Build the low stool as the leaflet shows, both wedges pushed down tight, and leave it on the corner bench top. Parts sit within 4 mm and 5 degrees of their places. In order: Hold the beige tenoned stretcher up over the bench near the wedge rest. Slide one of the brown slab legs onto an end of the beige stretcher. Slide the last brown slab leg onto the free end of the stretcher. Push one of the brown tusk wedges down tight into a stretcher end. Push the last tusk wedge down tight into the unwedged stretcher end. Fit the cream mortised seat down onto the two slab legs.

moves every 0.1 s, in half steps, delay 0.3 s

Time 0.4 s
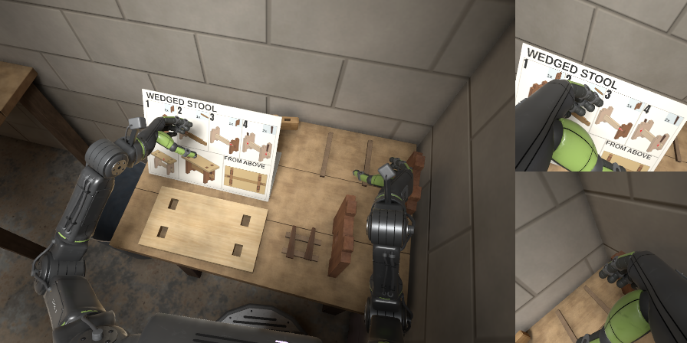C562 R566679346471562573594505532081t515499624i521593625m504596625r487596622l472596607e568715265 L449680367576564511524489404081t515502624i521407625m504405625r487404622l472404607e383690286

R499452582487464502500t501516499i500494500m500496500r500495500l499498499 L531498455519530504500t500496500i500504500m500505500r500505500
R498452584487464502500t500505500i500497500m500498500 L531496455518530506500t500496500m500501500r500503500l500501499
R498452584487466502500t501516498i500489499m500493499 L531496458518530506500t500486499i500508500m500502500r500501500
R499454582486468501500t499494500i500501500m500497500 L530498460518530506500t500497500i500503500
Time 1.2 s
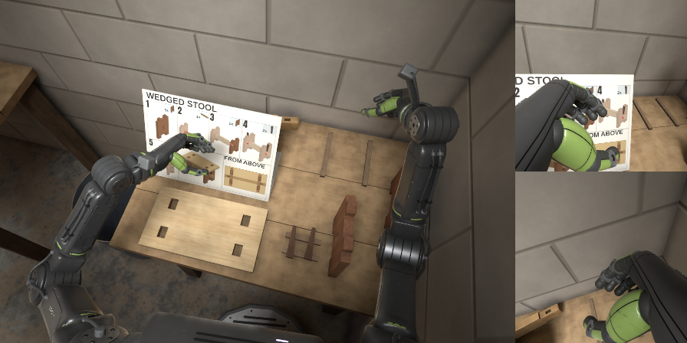C562 R564661380442572538569518570046t515519624i521578626m504581625r488582622l472584609e571685296 L462679351572569497482514403045t515482624i521423625m504420625r488419622l473418609e380692280

R499490513498494499500 L506498490503506502500
hold
hold
hold
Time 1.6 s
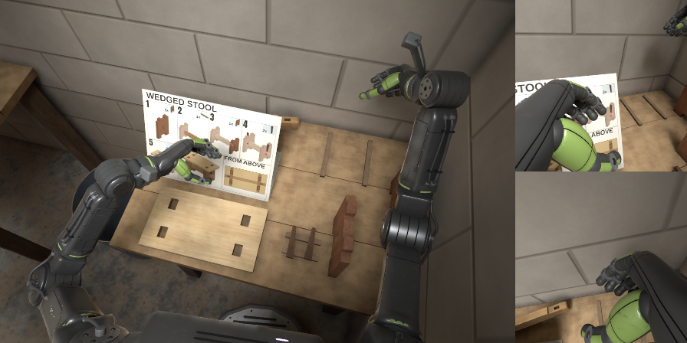C562 R563656389438573527560522577054t515512624i521581626m504581625r488582622l472584609e571671302 L464679347571570494472520406051t515486624i521420625m504420625r488419622l473418609e380692280

hold
hold
R500496496 L499496497
hold
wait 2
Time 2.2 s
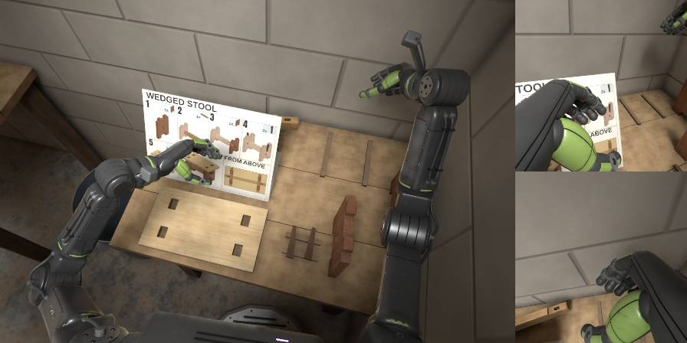C562 R563656389438574527559521578054t515512624i521581626m504581625r488582622l472584609e571670303 L465679346570571493471520406052t515486624i521420625m504420625r488419622l473418609e380692280

B501500504
B503501514
B506502529
L498498499 B508503543
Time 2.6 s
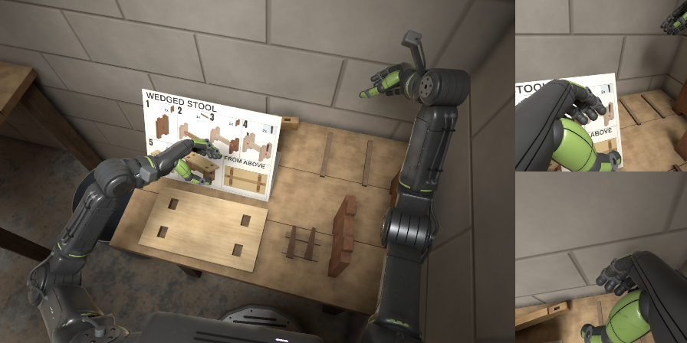C562 R563656389438574528559521578054t515512624i521581626m504581625r488582622l472584609e571670303 L464679346571571493471520406052t515486624i521420625m504420625r488419622l473418609e380692280

B511504554
B513506562
R499496497500500500500 B514506569
B514506573
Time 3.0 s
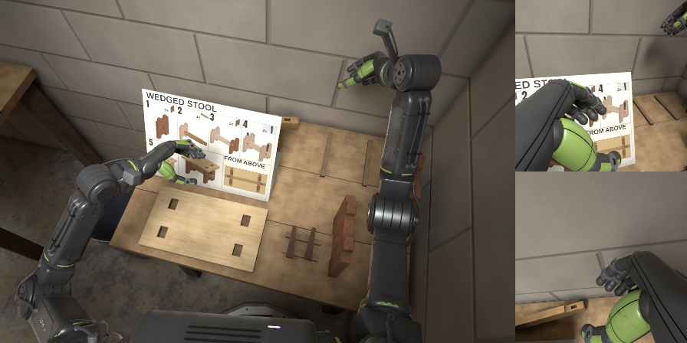C562 R547656398436573521551521583054t515512624i521581626m504581625r488582622l472584609e564670311 L452679346571571500481519404052t515486624i521420625m504420625r488419622l473418609e376692274

B514506572
B514506569
R500498496 B513505564
B511504557
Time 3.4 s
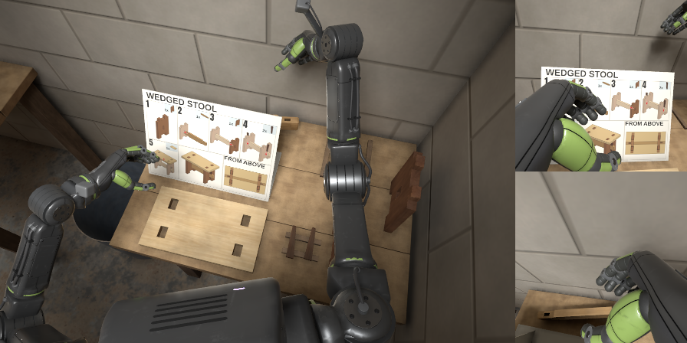C562 R506656414433574507533521592054t515512624i521581626m504581625r488582622l472584609e543670332 L425679343569571515502519402052t515486624i521420625m504420625r488419622l473418609e366692256

B509504546
B506503532
B504501518
hold
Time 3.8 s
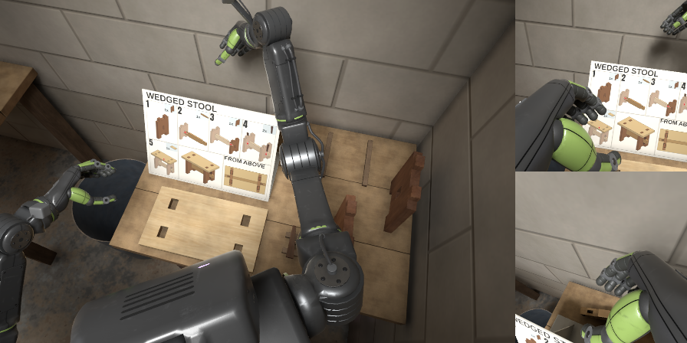C562 R469656419433574494515521597054t515512624i521581626m504581625r488582622l472584609e519670346 L402679335565571528520520404052t515486624i521420625m504420625r488419622l473418609e361692237

hold
hold
hold
hold
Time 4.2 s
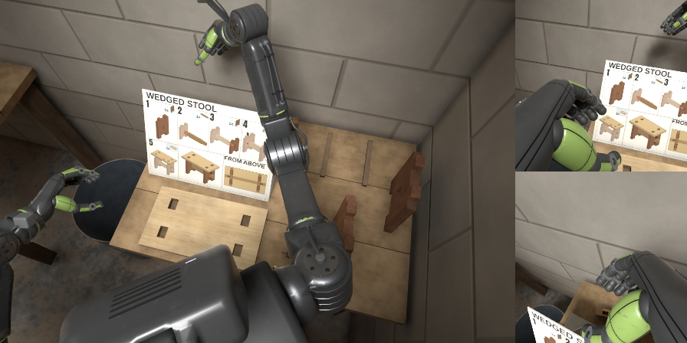C562 R459656419433574491510521597054t515512624i521581626m504581625r488582622l472584609e511670350 L397679332564571531525520405052t515486624i521420625m504420625r488419622l473418609e360692231

hold
Re520494505
Re543488509
R505498499e548484509
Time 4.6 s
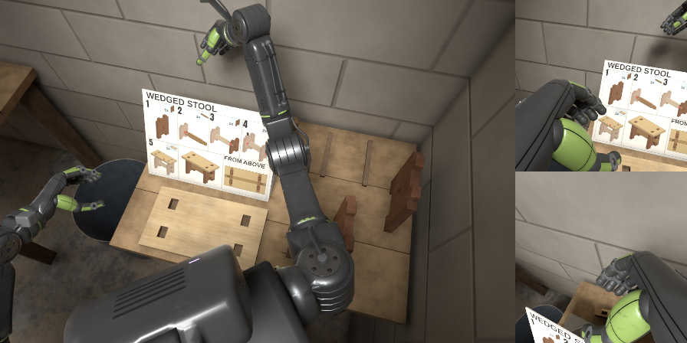C562 R460656420433574491510521597054t515512624i521581626m504581625r488582622l472584609e511670350 L398679332564571531524520405052t515486624i521420625m504420625r488419622l473418609e360692231

Re551480508
Re551474508
Re547472506
Re545466505
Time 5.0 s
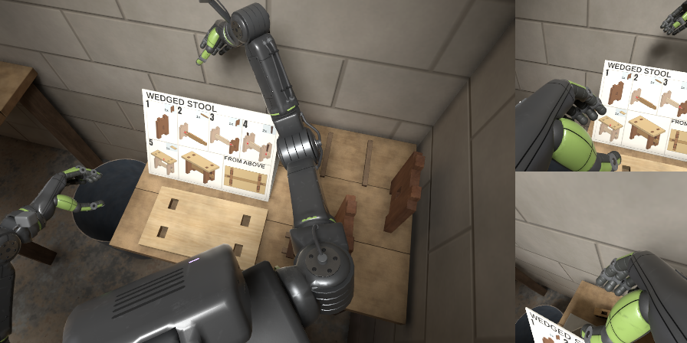C562 R460656420433574491510521597054t515512624i521581626m504581625r488582622l472584609e518668351 L398679332564571531524520405052t515486624i521420625m504420625r488419622l473418609e360692231

Re542466503
R504498498e538466501
Re534464501
Re530460501
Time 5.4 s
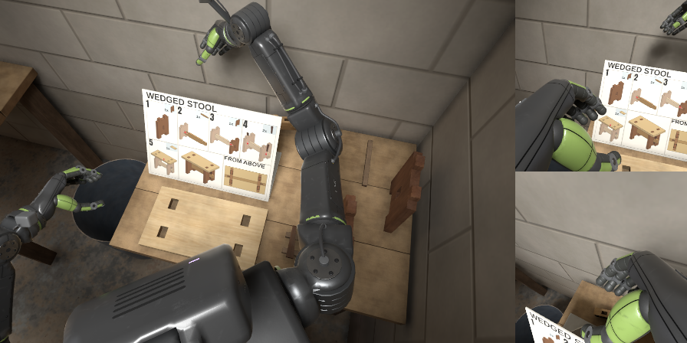C562 R460656420433574491510521597054t515512624i521581626m504581625r488582622l472584609e529662353 L398679332564571531524520405052t515486624i521420625m504420625r488419622l473418609e360692231

R501498498e529458498
Re524458498
Re523458497
R502498497e515458497
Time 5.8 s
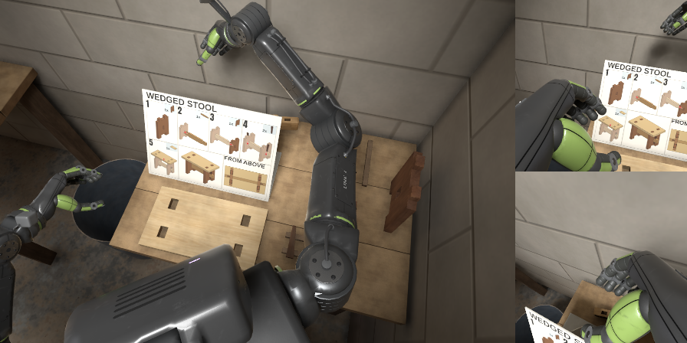C562 R460656420433573491510521597054t515512624i521581626m504581625r488582622l472584609e537655353 L398679332564571531524520405052t515486624i521420625m504420625r488419622l473418609e360692231

Re514456496
R504498498
hold
hold
